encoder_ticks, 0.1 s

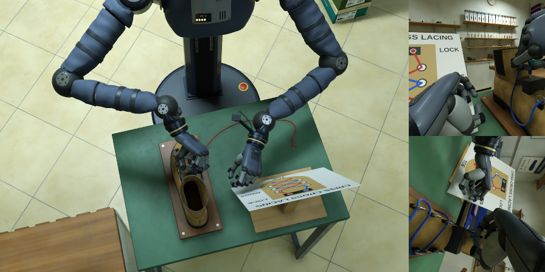R joints 60 49 -76 120 16 -52 -2, 581 -125 150, 77 -25 -58, 33 94 2, 0, tips 17 37 106, 19 53 108, 7 45 63, -10 42 56, -22 42 51. L joints 42 32 -70 99 -24 -31 113, 599 -9 80, 42 -65 -63, -85 -4 -52, 6, tips 18 -32 107, 18 -62 108, 6 -43 74, -10 -40 66, -21 -39 60. Torso joints 703. Base. Camera 1085 -153 1589, -40 5 -92, 14 99 -1
2736,2601,1179,3413,2229,1461,2025,0,17,37,106,19,53,108,7,45,63,-10,42,56,-22,42,51,2522,2416,1248,3171,1779,1698,3332,6,18,-32,107,18,-62,108,6,-43,74,-10,-40,66,-21,-39,60,703,0,0,2048

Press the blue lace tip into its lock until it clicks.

2725,2599,1180,3409,2213,1469,2032,0,20,52,97,22,38,98,7,45,63,-11,42,56,-21,42,51,2522,2416,1248,3171,1779,1699,3332,6,18,-32,106,18,-62,108,6,-43,74,-10,-40,66,-21,-39,60,703,0,0,2048
